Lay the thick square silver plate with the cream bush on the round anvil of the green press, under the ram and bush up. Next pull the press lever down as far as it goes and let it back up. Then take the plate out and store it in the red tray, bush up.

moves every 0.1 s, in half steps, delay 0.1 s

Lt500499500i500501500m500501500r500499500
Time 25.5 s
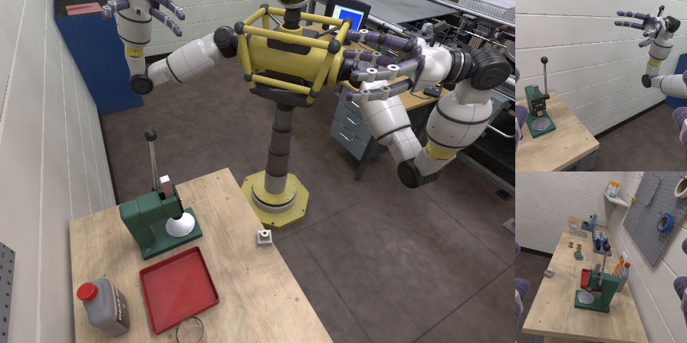C548 R402582500536507407413467464202t529383735i529616735m471616735r471384735e343691585 L567587431402507517517495598202t529617735i529383734m471383734r471617734e668697430

L497508495t500488500i500512500m500512500r500488500
L491522486499498496500i500512500m500512500r500488500
L483540474499498494500t500490500i500511500m500511500r500489500
L474554466500498492500t500494500i500511500m500511500r500489500
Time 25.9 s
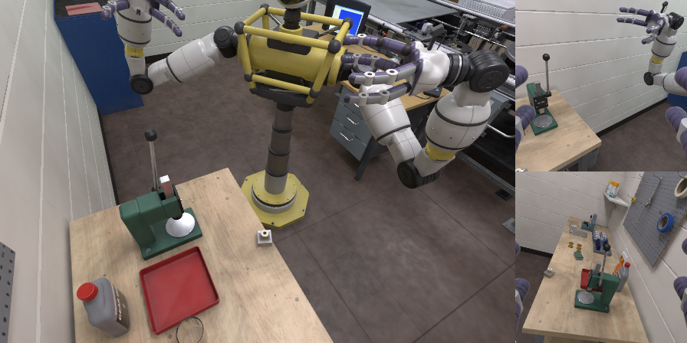C548 R402582500536507407413467464202t529383735i529616735m471616735r471384735e343691585 L566590429402509516516495599185t529605735i529395735m471395735r471605735e668698430

L468568457500496490500t500495500i500511500m500511500r500489500
L465576450498494489500t500494500i500511500m500511500r500489500
L462584447497494487500t500493500i500511500m500511500r500489500
L462584447499494485500t500492500i500511500m500511500r500489500
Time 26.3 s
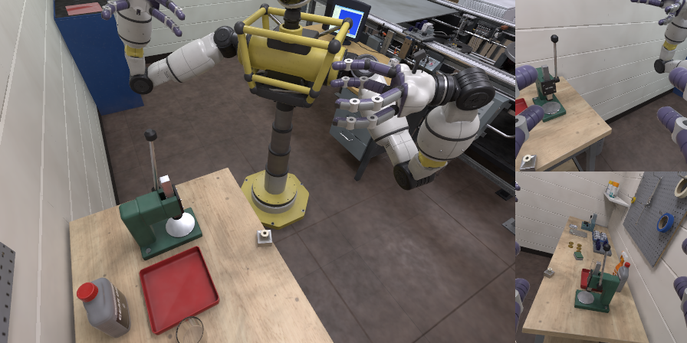C548 R402582500536507407413467464202t529383735i529616735m471616735r471384735e343690585 L559606418402516514514495599164t529598735i529408735m471408735r471592735e667704433

L462584447499494485500t500492500i500511500m500511500r500489500e498520510
L462586445497492485500t500492500i500511500m500511500r500489500e496520509
L462586445497492485500t500491500i500511500m500511500r500489500
L462584445499492485500t500491500i500512500m500512500r500488500
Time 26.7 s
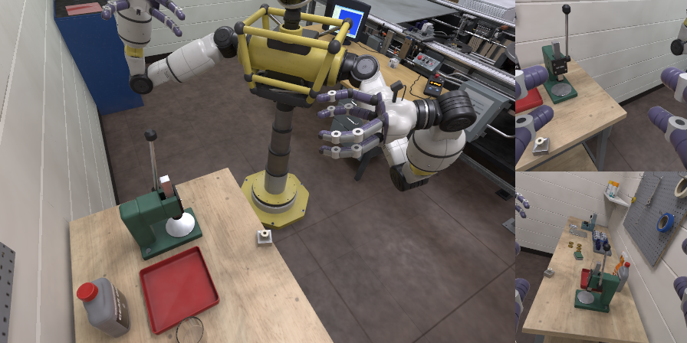C548 R402582500536507407413467464202t529383735i529616735m471616735r471384735e343690585 L550625406404525511510495599140t529587735i529422735m471422735r471578735e666709436

L462584445499492485500t500491500i500512500m500512500r500488500
L462584447497492485500t500491500i500512500m500512500r500488500
L462582447497492485500t500490500i500512500m500512500r500488500e493510505
L462584445497490485500t500490500i500512500m500512500r500488500e489512504
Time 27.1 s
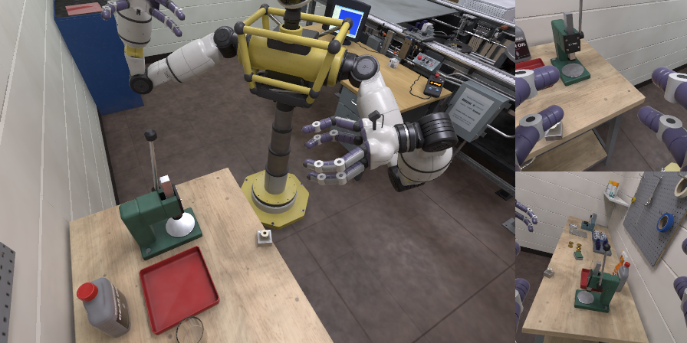C548 R402582500536507407413467464202t529383735i529616735m471616735r471384735e343690585 L542645395407535508507496600113t529575735i529436735m471436735r471564735e665713437

L462586445497490485500t500490500i500505500m500505500r500495500e489510502
L462584447497492487500t500489500i500505500m500505500r500495500e489508502
L462582445497492487500t500488500i500503500m500503500r500497500e486506499
L462582445497492487500t500500499i500501500m500501500r500499500e484506499
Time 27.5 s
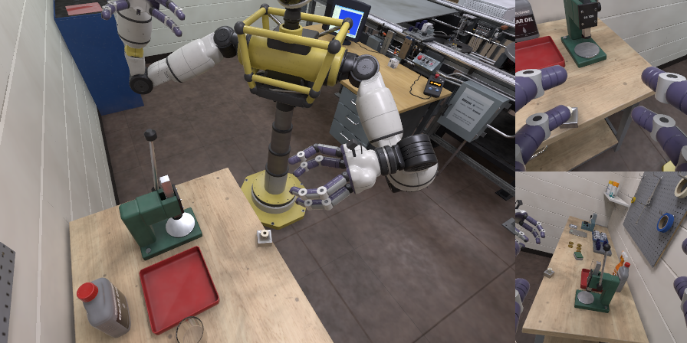C548 R402582500536507407413467464202t529383735i529616735m471616735r471384735e343690585 L533664382410544504503497600091t529561735i529445735m471445735r471555735e661715438

L462584447497490485500t500493499i500513498m500513498r500487498e482506498
L462582447497490485500t500495500i500501500m500501500r500499500e480506498
L465576450497492487500t500489499i500512498m500512498r500488498
L468566455496492489500t500498501i500495501m500495501r500505501
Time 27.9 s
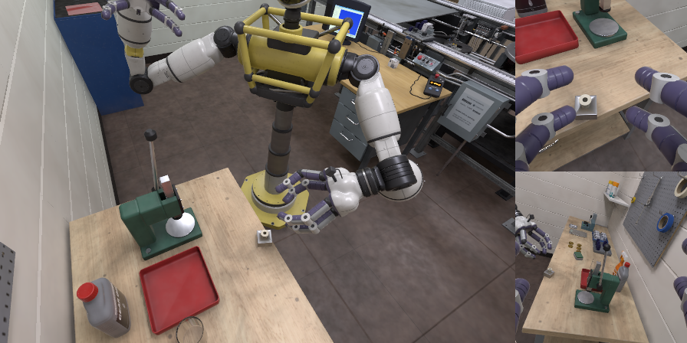C548 R402582500536507407413467464202t529383735i529616735m471616735r471384735e343690585 L525683371415553500499498600077t529554734i529451734m471451734r471549734e656716437

L476550467496492491500
L486532479t500502501i500493501m500493501
L493516486
L497506493498496498500
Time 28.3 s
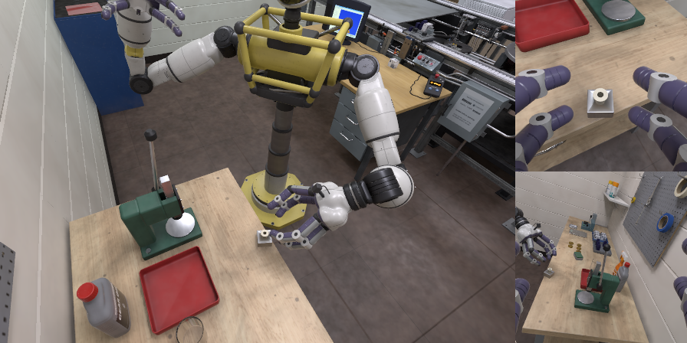C548 R402582500536507407413467464202t529383735i529616735m471616735r471384735e343690585 L520693364418557497496499600079t529553735i529448735m471448735r471552735e652717436

hold
hold
L500500500
L490512500
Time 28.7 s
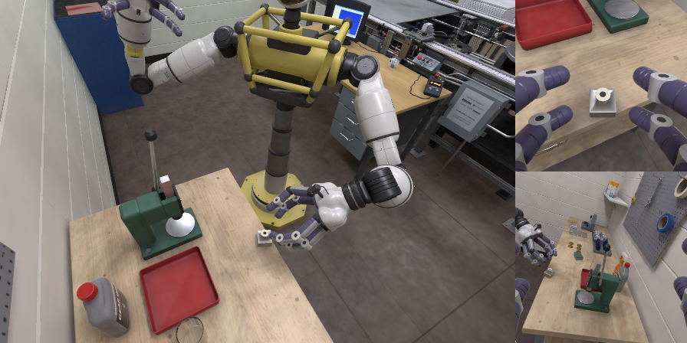C548 R402582500536507407413467464202t529383735i529616735m471616735r471384735e343691585 L520694364418558496495500600079t529553735i529448735m471448735r471552735e652717436

L475524501
L461538500500498500500e476524509
L455546501500496502500e473530515
L461550500e480528516
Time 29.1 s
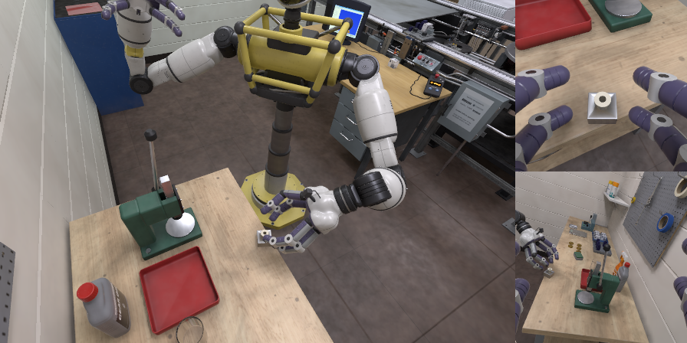C548 R402582500536507407413467464202t529383735i529616735m471616735r471384735e343690585 L514700364418558495494500600079t529552735i529448735m471448735r471552735e649719437

L474544499e489522514
L484540501e494518511
L488528500e496514509
L494514499
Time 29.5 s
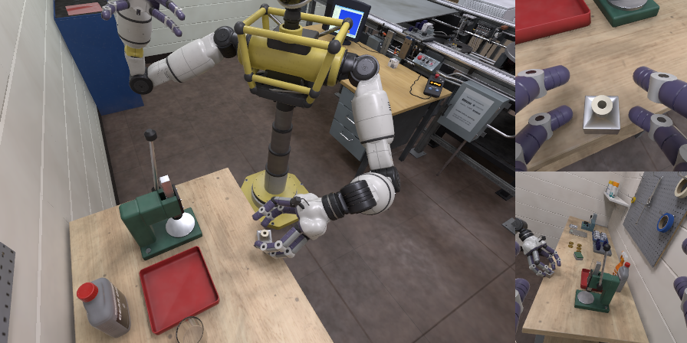C548 R402582500536507407413467464202t529383735i529616735m471616735r471384735e343690585 L508709364418557495493500600079t529552735i529448735m471448735r471552735e646724440

hold
hold
L500500500
Lm500511500r500489500
Lm500506503r500494503
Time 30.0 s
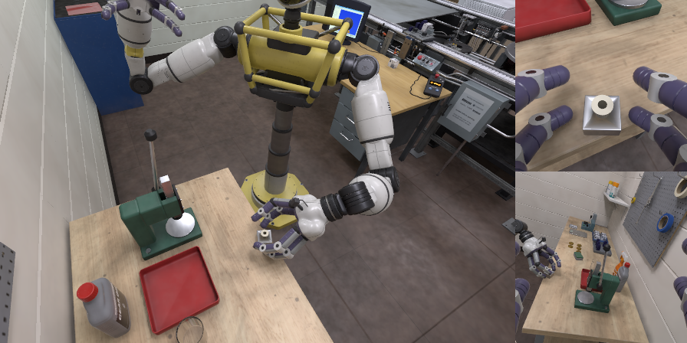C548 R402582500536507407413467464202t529383735i529616735m471616735r471384735e343691585 L507710363418557494493500600079t529552735i529448735m471448735r471552735e646725440

Lm500506502r500494502
Lm500507502r500493502
Lm500510500r500490500
Lm500510500r500490500
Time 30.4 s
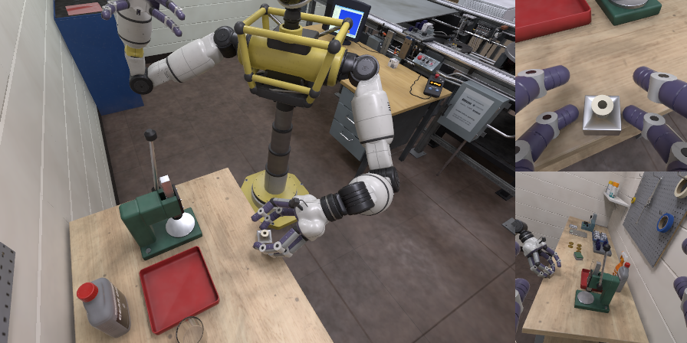C548 R402582500536507407413467464202t529383735i529616735m471616735r471384735e343691585 L507710363418557494493500600079t529552735i529448735m471458737r471542737e646725440

Lm500511499r500489499
Lm500511499r500489499
Lm500511499r500488498
Lm500511498
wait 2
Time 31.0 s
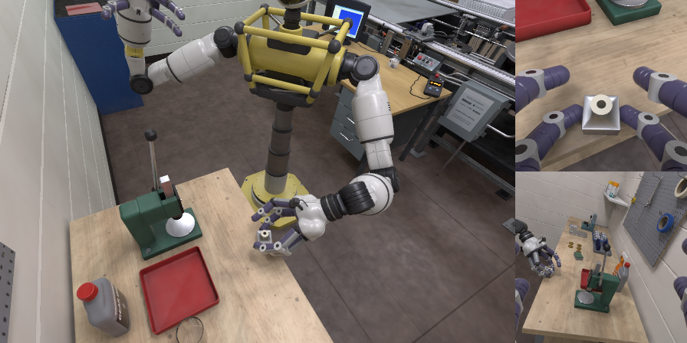C548 R402582500536507407413467464202t529383735i529616735m471616735r471384735e343691585 L507710363418557494493500600079t529552735i529448735m471464738r471537738e646725440

L500486500
L500470502
L498448502
L491436506500498498500
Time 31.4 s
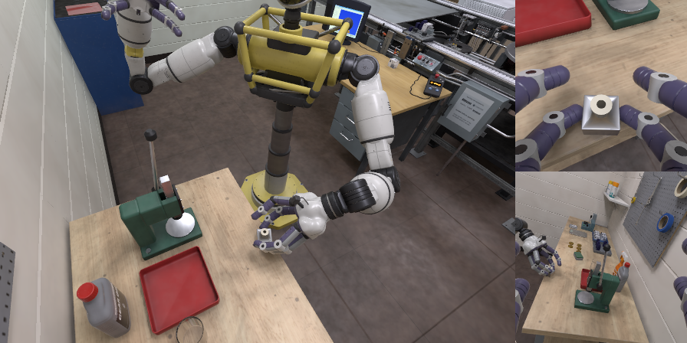C548 R402582500536507407413467464202t529383735i529616735m471616735r471384735e343691585 L507706364418557494493500600079t529552735i529448735m471464738r471537738e646724439

L467442520500492498500e473484482
L442460535500486500500e460502494
L421480547500480500500e454516505
L414494550498478500500e449522510
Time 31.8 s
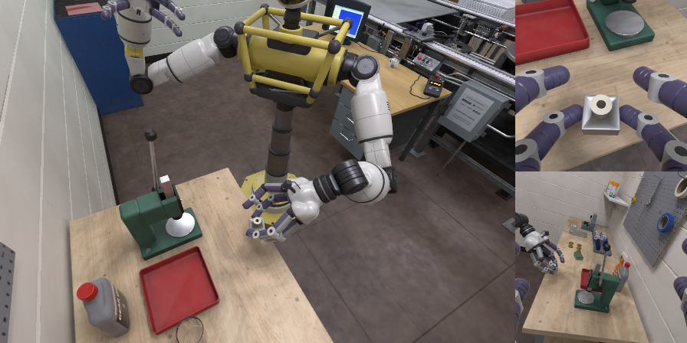C548 R402582500536507407413467464202t529383735i529616735m471616735r471384735e343690585 L498695368419558488485499599079t529552735i529447735m471464738r471537738e640720436

L412500553498478502500e442524513
L412502553500478502500e436524514
L414502552500480502500e430520512
L416502552500480502500e424518513
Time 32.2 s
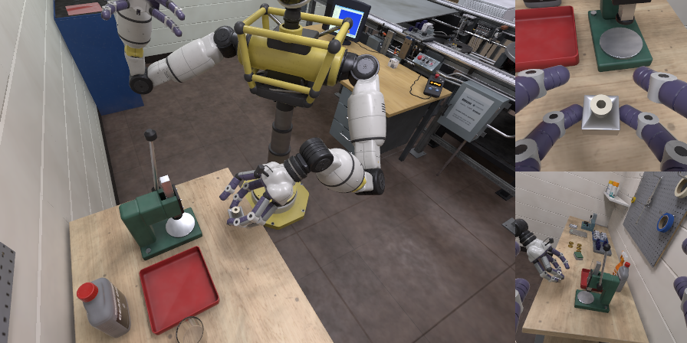C548 R402582500536507407413467464202t529383735i529616735m471616735r471384735e343690585 L480695379423558474467500595079t529553735i529447735m471464738r471537738e627724437

L426500544498482502500e430512514
L439500537498486500500e440508512
L456498528500490500500
L472500519500494502500
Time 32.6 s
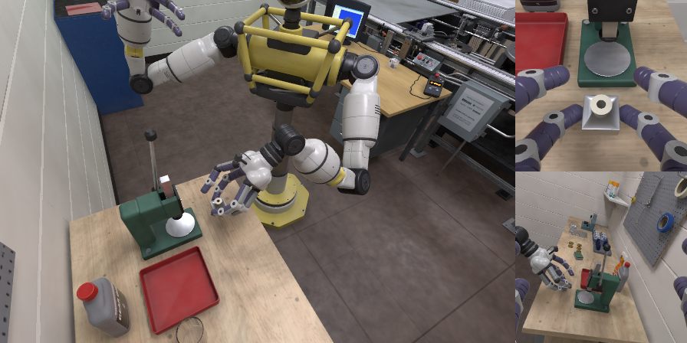C548 R402582500536507407413467464202t529383735i529616735m471616735r471384735e343690585 L465696387427558463455500589079t529553735i529447735m471464738r471537738e612727440

L486498509
hold
hold
hold
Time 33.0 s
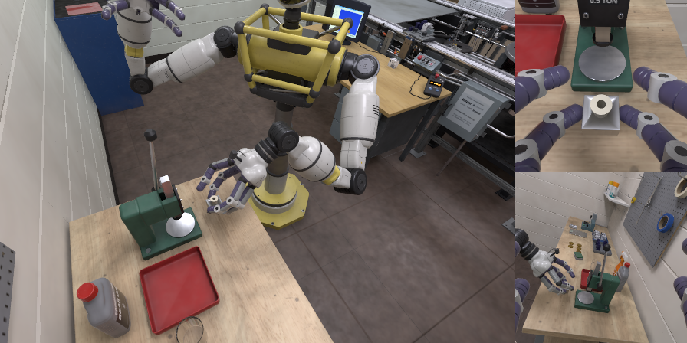C548 R402582500536507407413467464202t529383735i529616735m471616735r471384735e343690585 L462696389427557462453500588079t529553735i529447735m471464738r471537738e608727441

L487506493
L473510484
L456514477
L445516470e457490501
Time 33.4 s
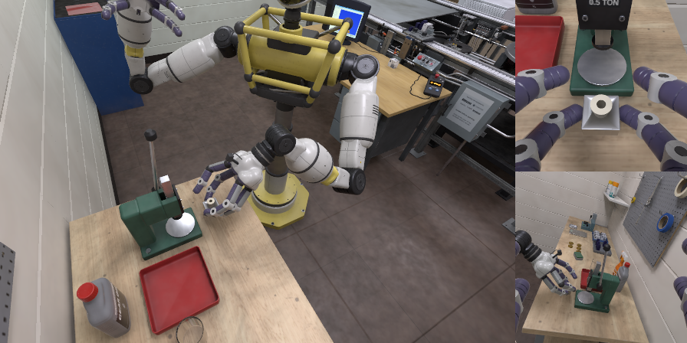C548 R402582500536507407413467464202t529383735i529616735m471616735r471384735e343690585 L458697386427557462454500589079t529553735i529447735m471464738r471537738e606726441

L442514472500500500500e453490503
L448508473
L452504474
L455502479
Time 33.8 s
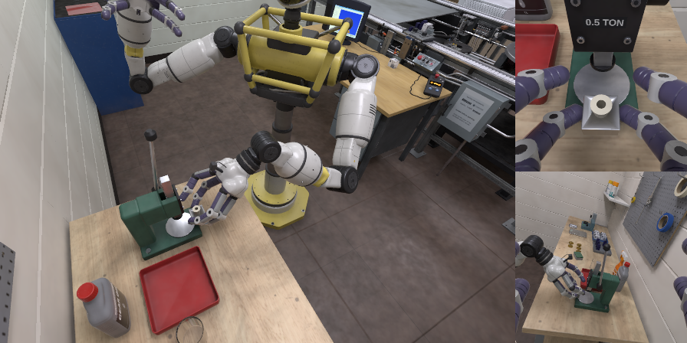C548 R402582500536507407413467464202t529383735i529616735m471616735r471384735e343690585 L445700380427558463454500589079t529553735i529447735m471464738r471537738e597723440

L459500479
L465500481
L469498483e471492504
L468498485
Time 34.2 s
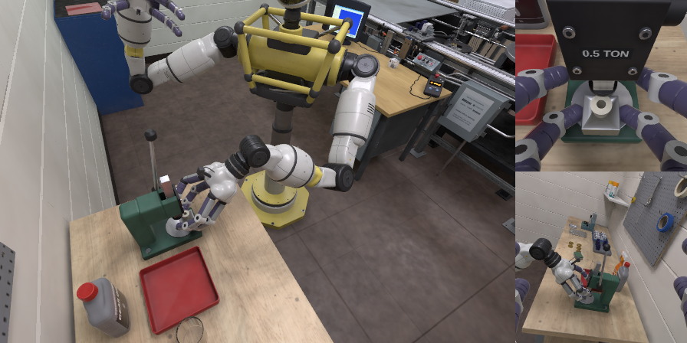C548 R402582500536507407413467464202t529383735i529616735m471616735r471384735e343690585 L437701375427558463454500589079t529553735i529447735m471464738r471537738e590719439

L476502489
L483506493
L493504496
hold
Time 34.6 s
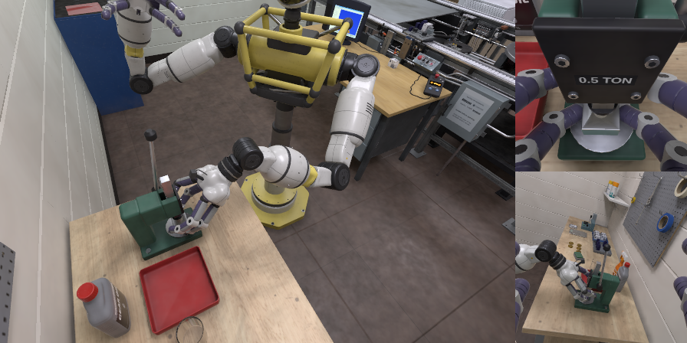C548 R402582500536507407413467464202t529383735i529616735m471616735r471384735e343690585 L432701373427558463454500589079t529553735i529447735m471464738r471537738e585717439

hold
Lm500505499r500494499
L500502500m500501500r500500501
Lt500502500i500498500m500498500r500502500
Lt500505500i500495500m500496499r500504499
Lt500508500i500491500m500488498r500512498
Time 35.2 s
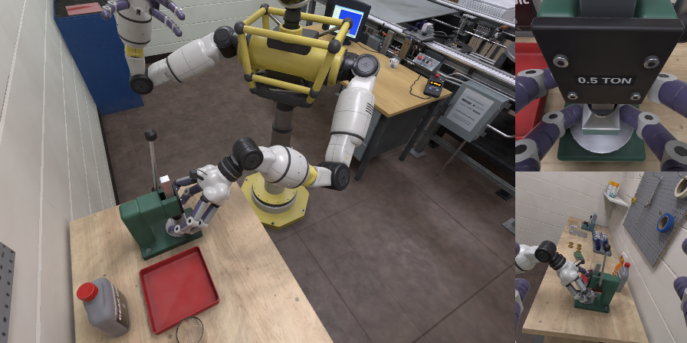C548 R402582500536507407413467464202t529383735i529616735m471616735r471384735e343691585 L432701373427557462454500589080t529553735i529447735m471463738r471538739e585717440

L502500500t500503500i500496500m500480497r500519497
L513500507t500497500i500502500m500486498r500514497
L530498514t500494500i500506500m500494498r500506498
L548496524r500499499
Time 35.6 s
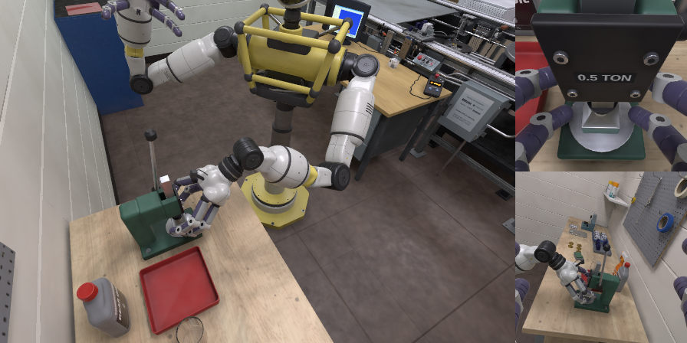C548 R402582500536507407413467464202t529383735i529616735m471616735r471384735e343691585 L433701374427557462454500589090t529558735i529442735m471446736r471554736e586718440

L561492531i500503500e544526505
L568482536m500501500
L568468536i500501500
L558440528e524486482
